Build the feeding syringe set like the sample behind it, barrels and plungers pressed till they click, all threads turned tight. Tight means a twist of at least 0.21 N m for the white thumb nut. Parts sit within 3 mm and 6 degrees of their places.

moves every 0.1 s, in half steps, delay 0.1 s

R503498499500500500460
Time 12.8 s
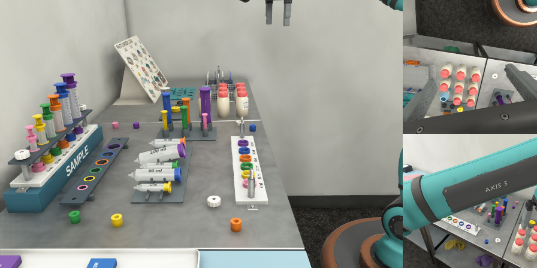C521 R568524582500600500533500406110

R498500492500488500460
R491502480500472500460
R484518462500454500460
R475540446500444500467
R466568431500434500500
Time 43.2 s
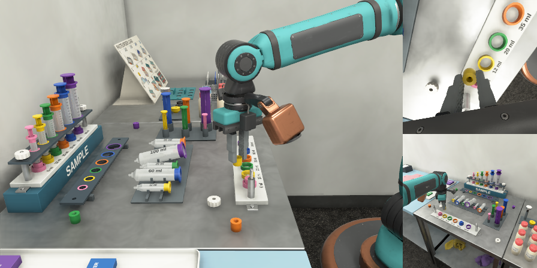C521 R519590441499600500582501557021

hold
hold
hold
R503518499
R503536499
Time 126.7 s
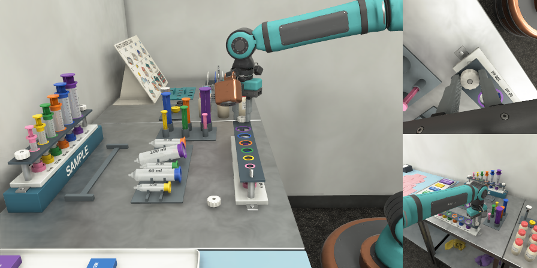C521 R528589509500600500582500443029

R501498498499634502500
R503498499500634500500
R503498499500636500500
R503498499500630500500
R503498499502590501500
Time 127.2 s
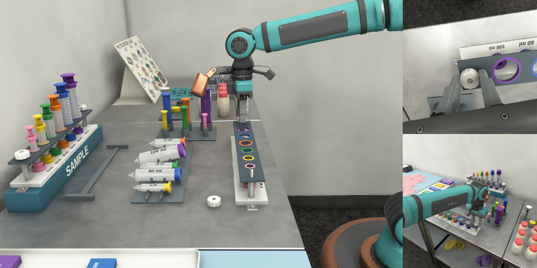C521 R527589509500600500504500400030

R503498499502544501500
hold
hold
hold
R501498498500504500510
hold
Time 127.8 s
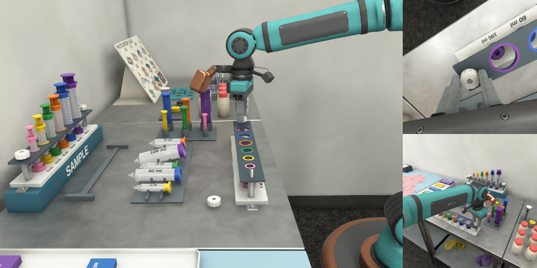C521 R527589509500600500466500406029

R503498499500502500500
hold
hold
hold
R501476498500500500506
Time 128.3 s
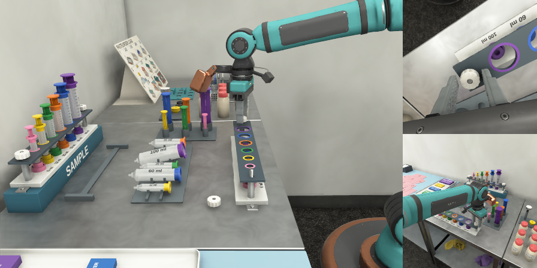C521 R528589509500600500465500406039

R502456494500496500500
R496450476500486500500
R491460451500474500500
R479476418500464500500
R471486389500456500500
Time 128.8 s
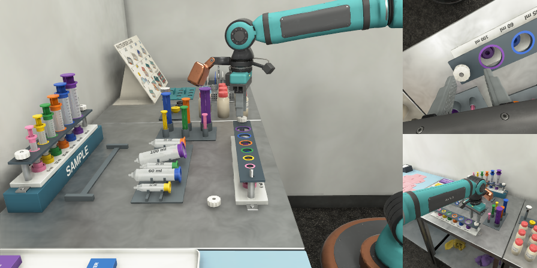C521 R526582504500600500474500403045

R464494370500454500500
R462500362499452502500
R463504360499452502500
R464506359497452501500
R464506359498452499500
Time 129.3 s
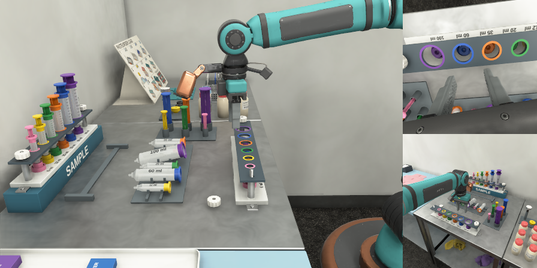C521 R518582475500600501511501401045

R461508359498452499500
R461510359498452499500
R461510359497452501500
R463514360497452501500
R464518363499452502500
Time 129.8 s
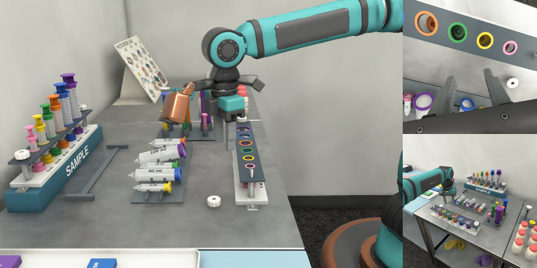C521 R509584443500600501547501412045

R465528371499454502500
R469536388497456501500
R479542421498466499500
R487540454498474499500
R496528481
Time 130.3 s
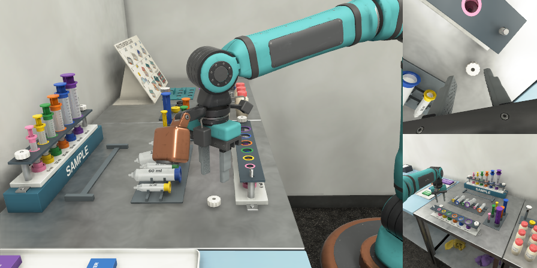C521 R503590420500600501572500430045

R499512494
hold
hold
R502516501499498502500
R502534501
R502544501
